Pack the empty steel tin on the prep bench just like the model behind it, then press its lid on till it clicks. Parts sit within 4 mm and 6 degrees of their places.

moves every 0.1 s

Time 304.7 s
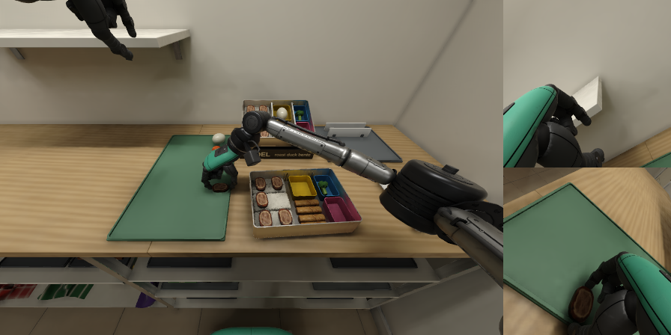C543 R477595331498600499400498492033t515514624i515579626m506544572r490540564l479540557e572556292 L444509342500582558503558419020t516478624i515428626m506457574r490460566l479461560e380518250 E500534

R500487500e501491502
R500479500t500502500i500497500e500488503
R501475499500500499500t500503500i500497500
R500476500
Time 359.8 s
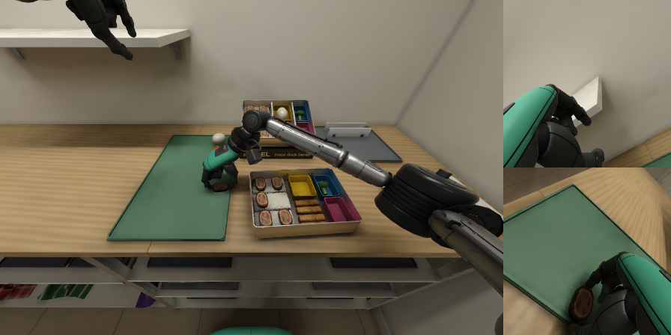C543 R477595331498600499401497489034t515513624i515580626m506544571r490540563l479539557e571558292 L444509342500582558503558419020t516478624i515428626m506457574r490460566l479461560e380518250 E500534

R501495500
R501489500e501491503
R500479500500500499500t500501500
R500474500t500502500i500497500
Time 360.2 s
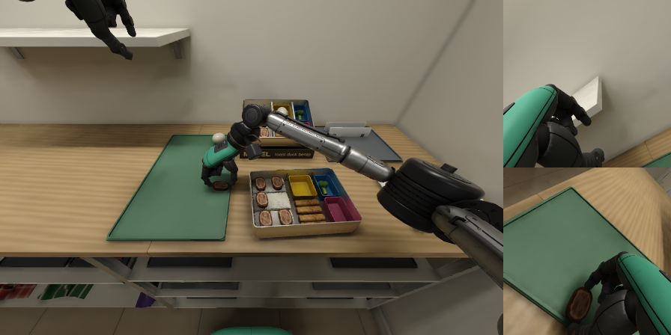C543 R477590331499600499401498489032t515514624i515577626m506544571r490540563l479539557e571554293 L444509342500582558503558418020t516478624i515428626m506457574r490460566l479461560e380518249 E500534

R499476499500500499500i500497500
R500488499t500503500i500497500
R500496500t500503500i500496500m500500503r500500503l500500502
Rt500505500i500494500
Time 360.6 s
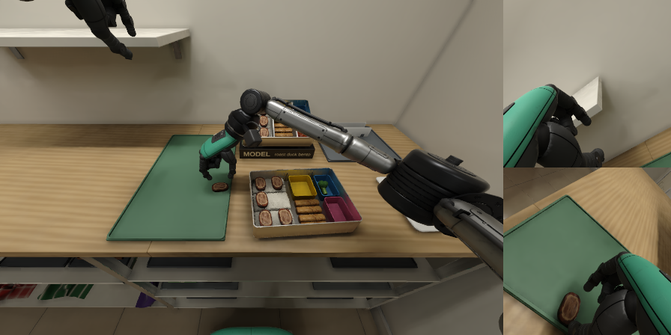C543 R477584331500600499401499489027t515517624i515574626m506544572r490540564l479539558e570552294 L444509342500582558503558419020t516478624i515428626m506457574r490460566l479461560e380518250 E500534

R500500500t500505500i500494500
Rt500505500i500494500
Rt500505500i500494500
Rt500505500i500494500
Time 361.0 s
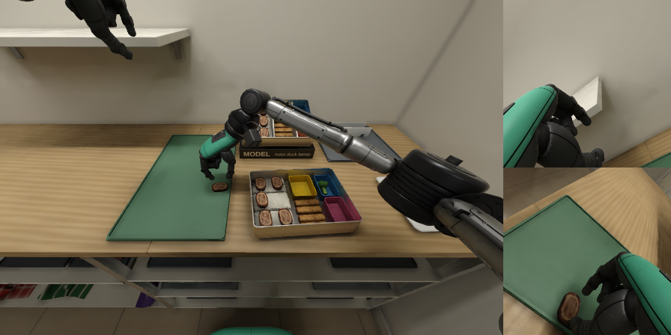C543 R477584331500600499401499489018t515522625i516567626m506544574r490540566l479539559e570552294 L444509342500582558503558419020t516478624i515428626m506457574r490460566l479461560e380518250 E500534

Rt500505500i500494500
Rt500505500i500494500
R500497500t500505500i500493500
R500493500t500505500i501493500
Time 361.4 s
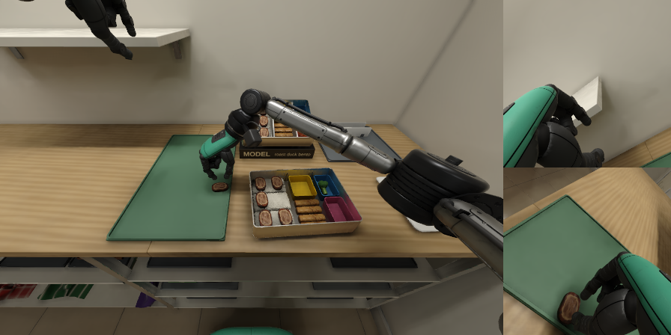C543 R477584331500600499401499489009t515528625i516559626m506544574r490540566l479539559e570552294 L444509342500582558503558419020t516478624i515428626m506457574r490460566l479461560e380518249 E500534

R500489499t500505500i501493500
R500486499t500504500
R499488500500499500500t500497500i499510499
R496494501500498500500t499490500i498518500
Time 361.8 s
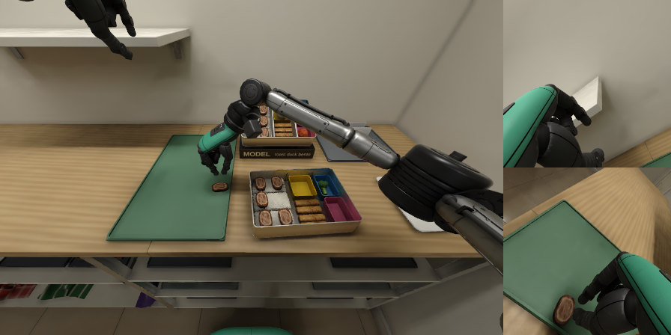C543 R477579331500600499401499489002t515532625i517554626m506544574r490540566l479539559e570550294 L444509342500582558503558419020t516478624i515428626m506457574r490460566l479461560e380518250 E500534

R496499500t499485500i498524500
Rt500482500i499521500
Rt500484500i500516499
Ri500509499
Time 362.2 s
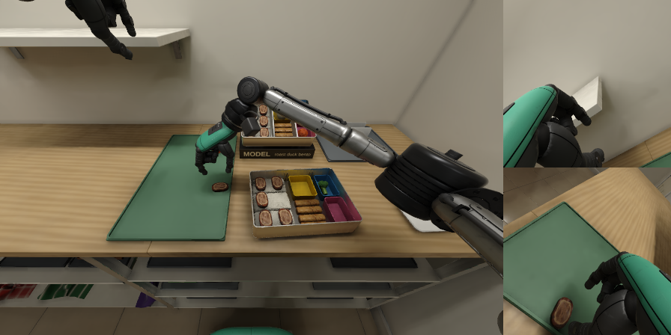C543 R476579331500600499401499487034t515513625i515581626m506544574r490540566l479539559e568549294 L444509342500582558503558419020t516478624i515428626m506457574r490460566l479461560e380518249 E500534

hold
hold
hold
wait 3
R502506500500500501500
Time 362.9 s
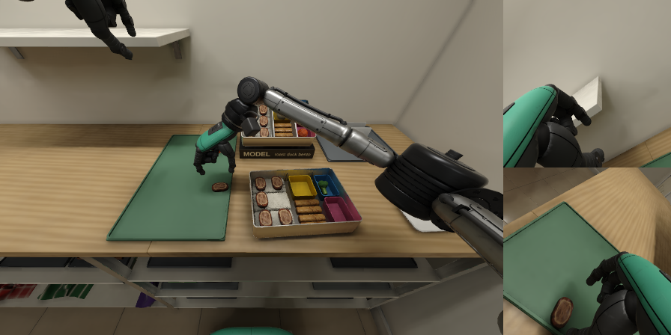C543 R476579331500600499401499487042t515508625i515585625m506544574r490540566l479539559e568549294 L444509342500582558503558419020t516478624i515428626m506457574r490460566l479461560e380518250 E500534

R504512500500500502500
R503519500500500502500
R501522500
R500525499
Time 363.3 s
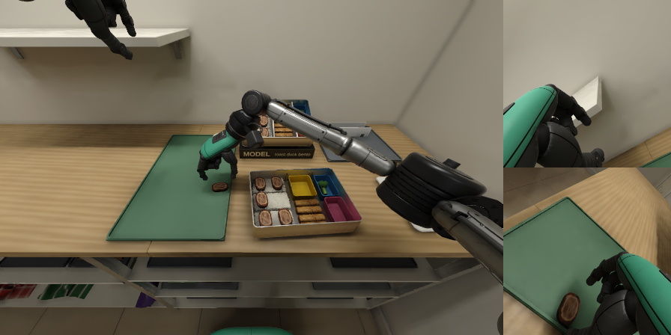C543 R477586331497600499401497487042t515508625i515585625m506544574r490540566l479539559e570554293 L444509342500582558503558419020t516478624i515428626m506457574r490460566l479461560e380518250 E500534

R500523500
R500519500
R500513500
hold
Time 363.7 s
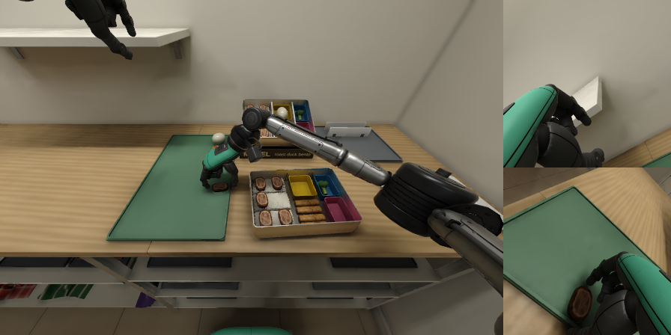C543 R477594331497600499401497487042t515508625i515585625m506544574r490540566l479539559e570557292 L444509342500582558503558419020t516478624i515428626m506457574r490460566l479461560e380518249 E500534

R500502500
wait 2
Rt500502500i500497500
Rt500504500i500495500
Rt500504500
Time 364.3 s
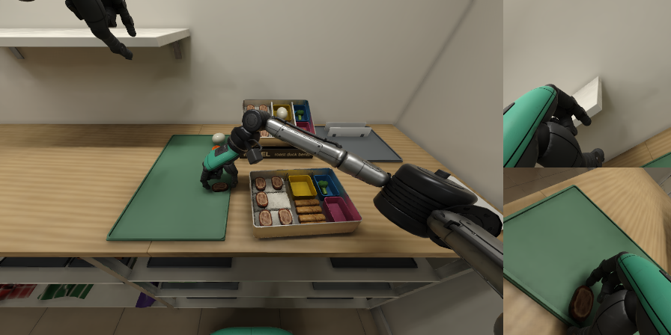C543 R477595331497600499401497487039t515510625i515584625m506544574r490540566l479539559e570558292 L444509342500582558503558419020t516478624i515428626m506457574r490460566l479461560e380518250 E500534

Rt500503500i500495500
Rt500503500i500495500
Ri500495500
Rt500498500i500495500
Ri500495500
Ri501495500
Ri501495500
Ri501495500
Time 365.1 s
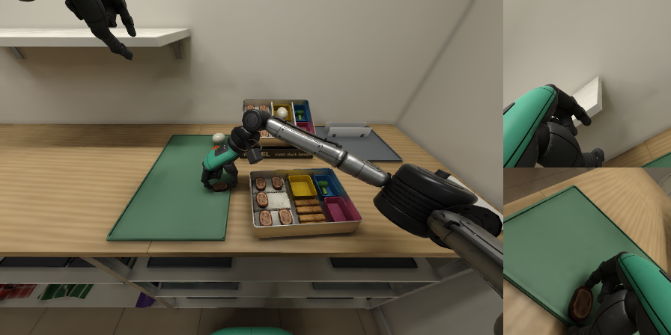C543 R477595331497600499401497487036t515510625i515579626m506544574r490540566l479539559e570558292 L444509342500582558503558419020t516478624i515428626m506457574r490460566l479461560e380518250 E500534

Ri500495500
Ri500495500
Ri500495500
Ri500494500
hold
Ri500497500
Rt501501499i501497499m500500499r500500499
Rm500500498r500500498l500500499
Rt501502500i501496500
Ri500496500r500500498l500500498
Rt500501500m500500499
Ri500495499
Rt500501500
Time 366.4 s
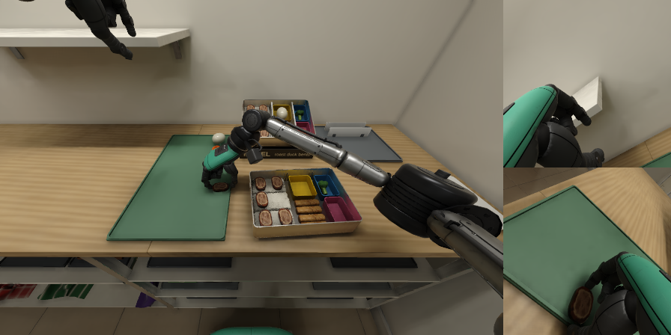C543 R477595331497600499401497487034t515512624i515578625m506544572r490540564l478539557e570558292 L444509342500582558503558419020t516478624i515428626m506457574r490460566l479461560e380518250 E500534

hold
hold
R501494500
R501487500500500499500e501490503
R500478500l501500500
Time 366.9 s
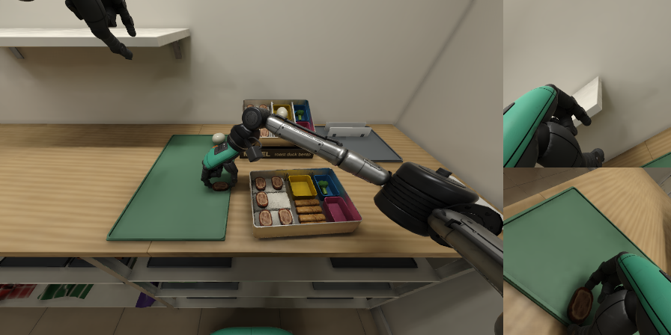C543 R477592331498600499401498487033t515512624i515576625m506544572r490540564l478539557e570556292 L444509342500582558503558419020t516478624i515428626m506457574r490460566l479461560e380518249 E500534

R500473500500500499500
R499476499500500499500t500501500
R499487499i500498500
Rt500504500i500499501m500500503r500500503l500500502
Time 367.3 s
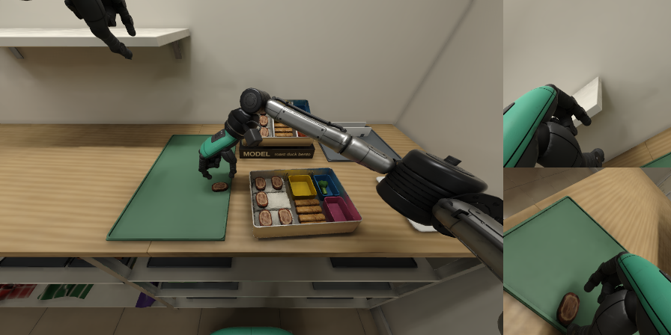C543 R477584331499600499401499487031t516513624i515573625m506544572r490540564l479539557e570552294 L444509342500581558503558419020t516478624i515428626m506457574r490460566l479461560e380518250 E500534

R500500500t499506500i500497501
Ri500496500
Rt500505500i500494500
Rt500505500i500494500
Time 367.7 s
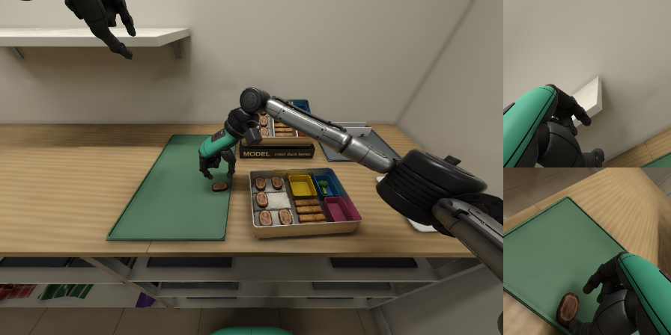C543 R477584331499600499401499487023t515519624i515570625m506543574r490540566l479539559e570552294 L444509342500582558503558419020t516478624i515428626m506457574r490460566l479461560e380518249 E500534

Rt500505500i500495500
Rt500505500i500494500
R500499500t500505500i500494500
R500495500t500505500i500495500
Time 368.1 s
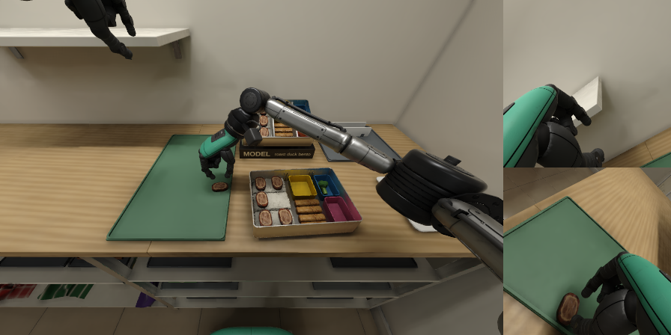C543 R477584331499600499401499487014t515524624i515563626m506543574r490540566l479539559e570552294 L444509342500582558503558419020t516478624i515428626m506457574r490460566l479461560e380518249 E500534

R500491500t500505500i501494500
R500488499t500505500i501494500
R499487499t500499500i499507500
R498491500500498500500t500492500i499514500
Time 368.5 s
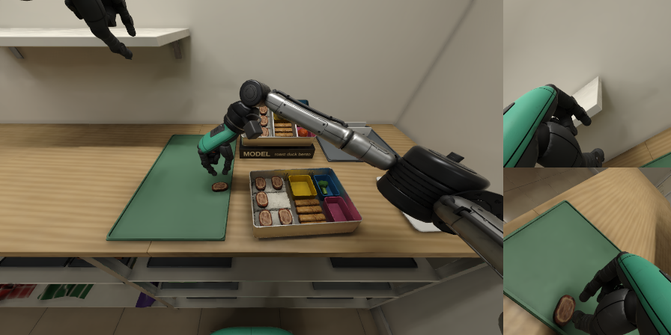C543 R477580331499600499401499487007t515529625i516558626m506544574r490540566l479539559e569550294 L444509342500582558503558419020t516478624i515428626m506457574r490460566l479461560e380518250 E500534

R497497501500497500500t500486500i499520500
Rt500483500i500519500
R499500500500499500500t500486500i500515500
hold
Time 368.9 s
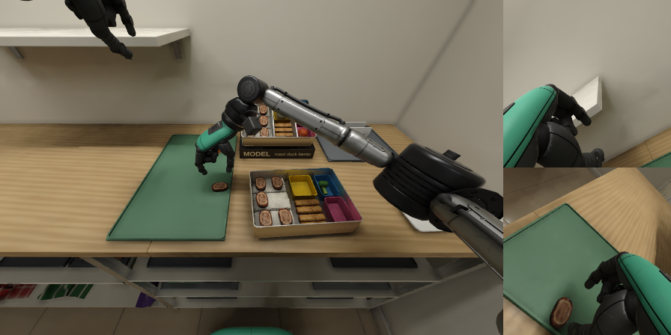C543 R476579331499600499401499485036t515512625i515582626m506544575r490540566l479539559e568549294 L444509342500582558503558419020t516478624i515428626m506457574r490460566l479461560e380518249 E500534

hold
hold
hold
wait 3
R503506500
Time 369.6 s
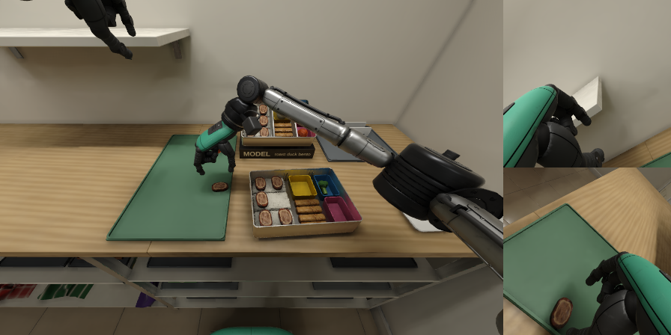C543 R476579331499600499401499484042t515508625i515585626m506544575r490540566l479539559e568550295 L444509342500582558503558419020t516478624i515428626m506457574r490460566l479461560e380518250 E500534

R505513500500500501500
R504519500
R502522500
R500525499
